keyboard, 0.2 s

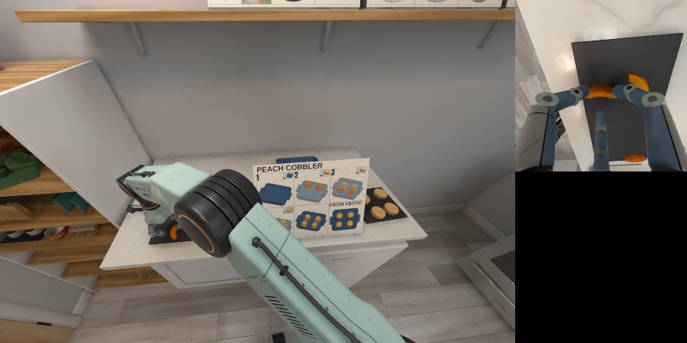R -334 602 328, -1 100 1, 49 0 87, 41, tips 0 -28 146, 25 14 146, -25 14 146. Base. Camera 656, 0 69 72, 100 0 0

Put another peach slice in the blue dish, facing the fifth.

> a1 f16
